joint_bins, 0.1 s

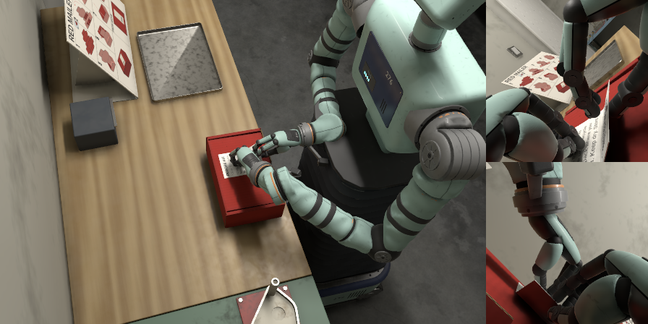R joints 7 18 -70 119 -48 -90 103, 333 -20 103, 77 1 -64, 64 1 77, 4, tips 13 32 104, 18 48 105, 4 48 105. L joints 13 13 -27 112 66 -69 -12, 389 -16 88, 18 -38 -91, -38 82 -43, 0, tips 11 -41 101, 17 -37 104, 2 -41 104. Torso joints 324. Base. Camera 612 659 1216, -18 -50 -85, -97 24 6

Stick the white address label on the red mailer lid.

128 128 128 128 128 128 128 56 127 127 128 128 128 128 128 129 128 128 128 128 128 128 128 128 2 126 134 132 129 124 130 128 126 130 128 128 128 128
